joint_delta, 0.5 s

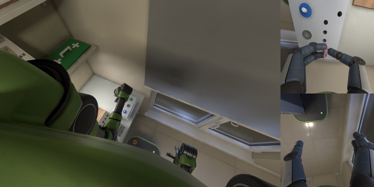R joints -1 -38 112 0 -108 0, 152 -220 119, 11 0 -99, 99 0 11, 126, tips 0 -75 146, 12 74 147, -12 74 147. L joints 11 -8 96 -41 -83 -96, 395 358 147, 0 1 -100, -4 100 1, 0, tips 0 8 130, 12 -9 131, -12 -8 131. Torso joints 833. Base. Head 25 62. Camera 90 27 1040, 43 20 -88, 42 -91 0

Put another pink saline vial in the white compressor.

R500500500500500500500i500500500m500500500 L492512440499532537499t500497499i500503499m500502499 B500500500 E500500
